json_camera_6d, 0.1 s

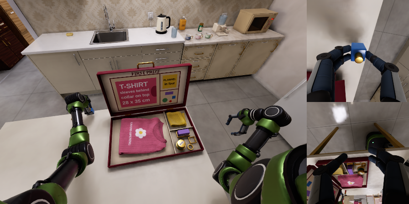R 480 160 738, -25 67 70, 17 74 -65, 50, tips 0 -34 146, 12 33 147, -12 34 147. L -488 64 934, -2 59 81, -24 -78 57, 30, tips 0 24 145, 12 -23 146, -12 -23 146. Base. Head -6 49. Camera 819, 0 -66 -75
{"right": {"position": [0.480, 0.160, 0.738], "rotation": [0.952, 0.046, 0.303, 0.170, 0.742, -0.648], "gripper": 0.050, "thumb": [0.000, -0.034, 0.146], "index": [0.012, 0.033, 0.147], "middle": [-0.012, 0.034, 0.147]}, "left": {"position": [-0.488, 0.064, 0.934], "rotation": [-0.969, 0.187, -0.159, -0.245, -0.784, 0.571], "gripper": 0.030, "thumb": [0.000, 0.024, 0.145], "index": [0.012, -0.023, 0.146], "middle": [-0.012, -0.023, 0.146]}, "base": [0.000, 0.000, 0.000], "head": [-0.099, 0.851]}

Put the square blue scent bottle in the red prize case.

{"right": {"position": [0.480, 0.160, 0.738], "rotation": [0.952, 0.046, 0.303, 0.170, 0.743, -0.648], "gripper": 0.050, "thumb": [0.000, -0.034, 0.146], "index": [0.012, 0.033, 0.147], "middle": [-0.012, 0.034, 0.147]}, "left": {"position": [-0.473, 0.065, 0.893], "rotation": [-0.983, 0.141, -0.120, -0.184, -0.794, 0.580], "gripper": 0.015, "thumb": [0.000, 0.015, 0.143], "index": [0.012, -0.017, 0.145], "middle": [-0.012, -0.015, 0.144]}, "base": [0.000, 0.000, 0.000], "head": [-0.098, 0.851]}
